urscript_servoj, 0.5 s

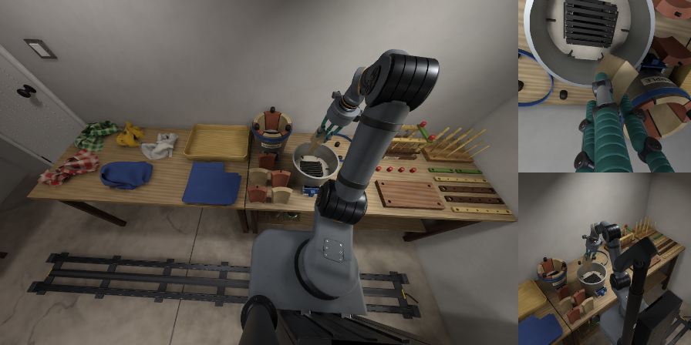R joints 14 0 20 105 -2 54 92, 600 -91 317, 19 11 -98, -78 63 -8, 32. Torso joints 818. Base. Camera 10 173 899, 54 3 -84, 6 -100 0
servoj([0.2485, -0.0025, 0.3542, 1.8389, -0.0398, 0.9355, 1.6144])
rq_move(191)
set_torso([0.818])
set_base([0.000, 0.000, 0.0000])

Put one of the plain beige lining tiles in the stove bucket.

servoj([0.2259, 0.0809, 0.2398, 2.0125, -0.0121, 0.9134, 2.0663])
rq_move(255)
set_torso([0.820])
set_base([0.000, 0.000, 0.0001])
